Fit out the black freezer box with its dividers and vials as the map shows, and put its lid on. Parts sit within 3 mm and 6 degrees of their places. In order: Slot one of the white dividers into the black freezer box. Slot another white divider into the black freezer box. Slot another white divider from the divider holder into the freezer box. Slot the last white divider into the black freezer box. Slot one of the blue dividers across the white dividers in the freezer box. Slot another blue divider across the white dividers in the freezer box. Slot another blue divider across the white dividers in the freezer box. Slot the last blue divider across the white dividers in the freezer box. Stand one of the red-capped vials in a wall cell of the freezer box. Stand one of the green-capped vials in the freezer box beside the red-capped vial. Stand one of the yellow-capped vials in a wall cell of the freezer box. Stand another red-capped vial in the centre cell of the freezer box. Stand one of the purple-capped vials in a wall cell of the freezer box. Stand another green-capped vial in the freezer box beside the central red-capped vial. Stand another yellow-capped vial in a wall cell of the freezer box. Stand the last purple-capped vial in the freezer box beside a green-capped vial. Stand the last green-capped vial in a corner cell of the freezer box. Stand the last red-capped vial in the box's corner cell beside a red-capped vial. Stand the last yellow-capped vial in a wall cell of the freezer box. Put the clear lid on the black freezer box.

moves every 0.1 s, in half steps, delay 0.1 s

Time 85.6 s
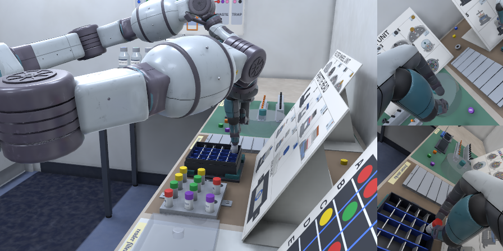C518 R533581482500600504530496595003t521540653i524572655m509556579e447537378 L537550561500600500413500550001t521458653i524427655m509445593e410528596

R502530499
R500522500
R500514500t502510497i501490497
R500506500t501503499i501497499
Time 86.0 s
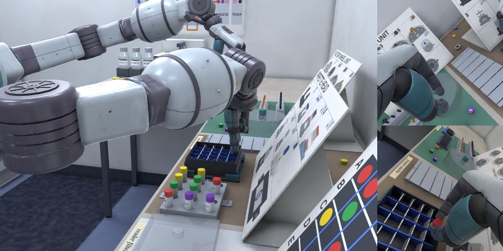C518 R533587482500600504530496595003t521540653i524573655m509556579e447540377 L537551561500600500413500550001t521458653i524427655m509445593e410528596

Rt500499500i500501500
hold
R500502500t500499500
Rt500499500i500501500
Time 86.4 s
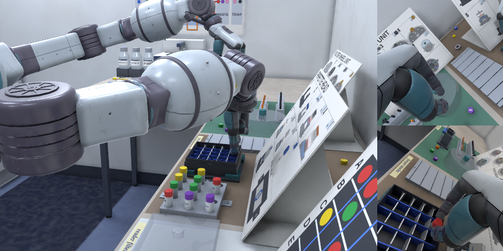C518 R533587482500600504530496595006t521539653i524575655m509556579e447540377 L536550561500600500413500550001t521458653i524427655m509445593e410528596

Rt500497500i499503500
Rt500495500i499506499m500499503
Rm500498505
Rt500498500i500503500m500499509
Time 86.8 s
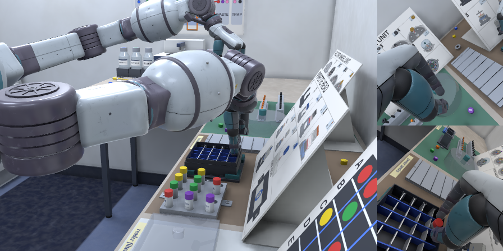C518 R533587482500600504530496595011t521535653i523579655m509555581e447540377 L537551561500600500413500550001t521458653i524427655m509445593e410528596

Rm500500508
Rt500501500i500499500
Ri500499500m500500503
Rt500502500m500500503
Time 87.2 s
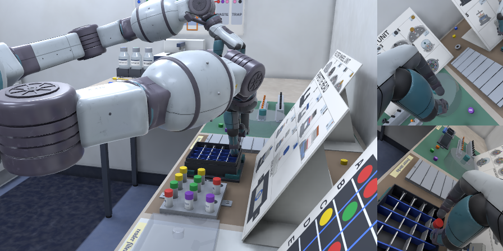C518 R533587482500600504530496595012t521535653i523580655m509554590e447540377 L537551561500600500413500550001t521458653i524427655m509445593e410528596

hold
Rm499500502
R500492500
R498478501m500500501
R495460494499506498500e497466484
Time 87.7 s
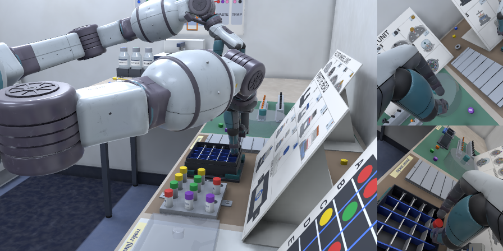C518 R533587482500600504530496595010t521536653i523580655m508554593e447540377 L537551561500600500413500550001t521458653i524427655m509445593e410529596

R485446479499516498500e491452452
R473450452500526500500t500499500i499501500e481450413
R456474427502532499500e472456382
R447494411502534499500i500501500e465454372
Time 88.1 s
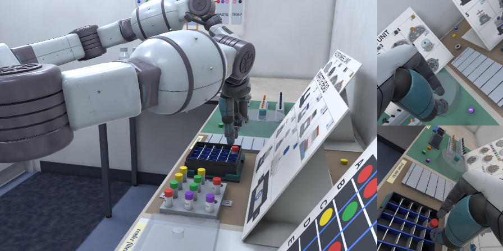C518 R530578476502600503542497591011t521536653i523580655m509554593e446532369 L537551561500600499413500550001t521458653i524427655m509445593e410529596

R442506407503536500500t500499500e457454376
R443504409503536500500e451456384
R442504410501536502500e449456397
R443504412501534502500e448460408
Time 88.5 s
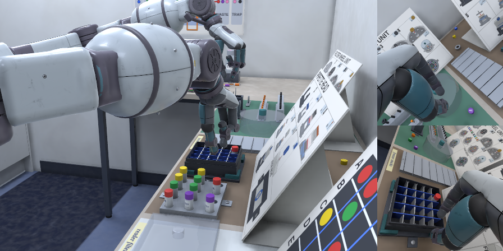C518 R518578458504600504563495577012t521535653i523581655m509554593e437523343 L537551561500600500413500550001t521458653i524427655m509445593e410528596

R447500414501534502500e447458419
R453510427501528502500
R467524449498518501500
R484530472498508501500
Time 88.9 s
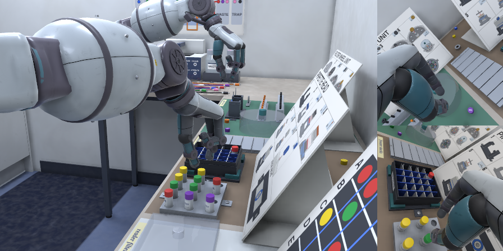C518 R508580441505600504578494562012t521535653i523581655m509554593e427515326 L536550561500600500413500550001t521458653i524427655m509445593e410529596

R495526488
R500514497
hold
R500500500
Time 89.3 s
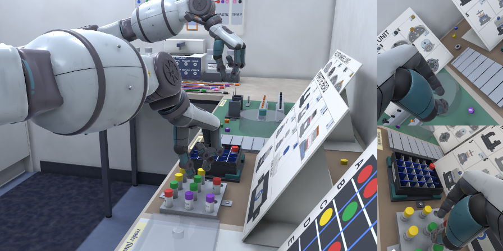C518 R507584439504600503579495561012t521535653i523581655m509554593e425517323 L537551561500600500413500550001t521458653i524427655m509445593e410529596

hold
hold
R500514500500502500500
R498528501
R498530501e503510500
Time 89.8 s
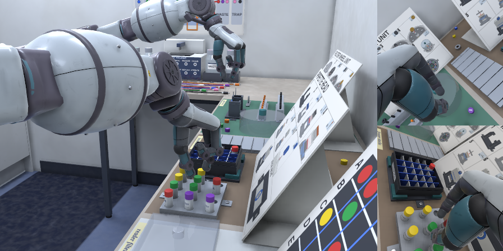C518 R507585439504600503580495560012t521535653i523581655m509554593e425519323 L537551561500600500413500550001t521458653i524427655m509445593e410529596

R500522500e503502503
Re502502499
hold
hold
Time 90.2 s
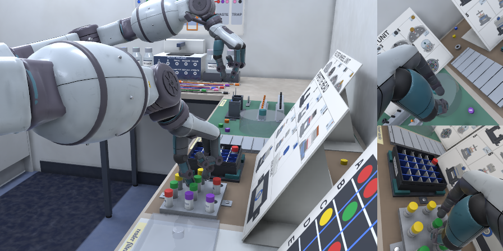C518 R507589439504600503580495560012t521535653i523581655m509554593e426519323 L537551561500600500413500550001t521458653i524427655m509445593e410528596

Rt500502500i500498500
Rt500506500i500495500
hold
Rt500505500i500495500
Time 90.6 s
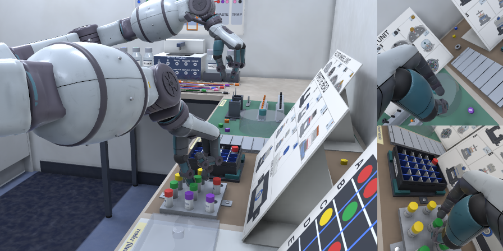C518 R507589439504600503580495560006t521539653i523577655m509554593e426519323 L537551561500600500413500550001t521458653i524427655m509445593e410529596

Rt500505500i500495500
Rt500501500i500499500
Rt501506498i501494498m500500498
Rt501511496i502489496m500499496
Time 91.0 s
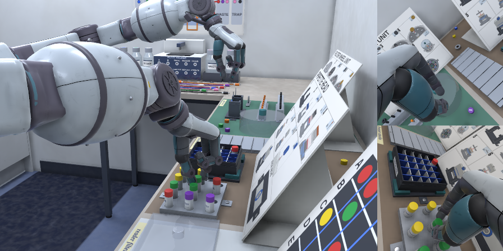C518 R507589439504600503580495560003t521541654i524575655m509554593e426519323 L537551561500600500413500550001t521458653i524427655m509445593e410529596

R500498500t501514495i502486495
R500484500m500500496
R500466500500498500500t502514496m500500496
R503440503500492500500m500500496e494472502
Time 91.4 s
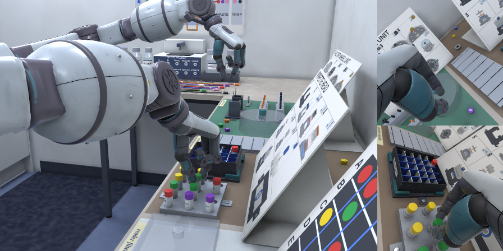C518 R507587439504600503580495560002t521542653i524574654m509554588e426519323 L537551561500600500413500550001t521458653i524427655m509445593e410529596

R505426512500482500500m500500496e497474505
R518428540500474500500e517486533
R532448568500468500500m500500496e538504560
R544474591500466500500e553522581
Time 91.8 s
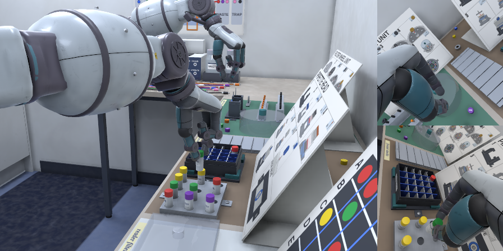C518 R510573446504600504569494572002t521542653i524574654m509554583e428515329 L536550561500600500413500550001t521458653i524427655m509445593e410529596

R548492599500466500500m500501497e558534593 Le500496500
R547498602500468500500e556538602
R545506599500468500500e553546608
R548498599502468499500m500501498e545544611
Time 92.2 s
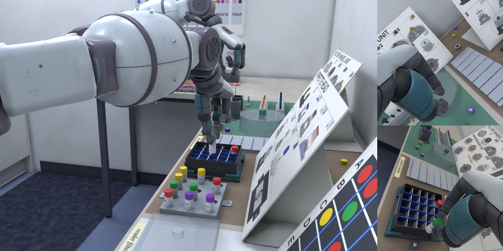C518 R519571466502600504550495586002t521542653i524574654m509555580e439523349 L537551561500600500413500550001t521458653i524427655m509445593e410529596

R545504593502468499500e540538618
R535508575500474500500
R526512554499480498500
R513516528500488497500
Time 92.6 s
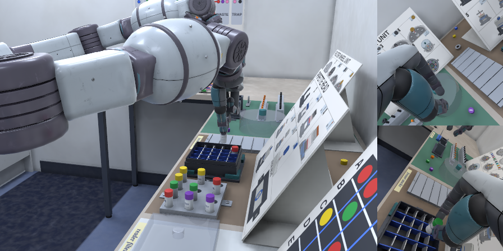C518 R526573482501600505533495594003t521542653i524574654m509556578e446529370 L537551561500600500413500550001t521458653i524427655m509445593e410528596

R506514510
R503508500502498499500
hold
R500500500
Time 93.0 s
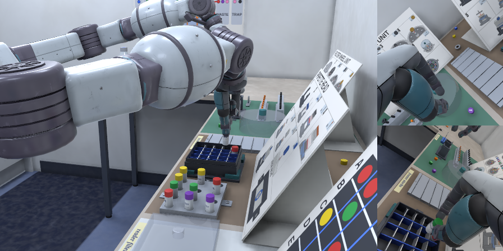C518 R527575483501600506530494595003t521542653i524574654m509556578e446532372 L537550561500600500413500550001t521458653i524427655m509445593e410528596

hold
hold
R500510497499500498500
R500524497497500497500
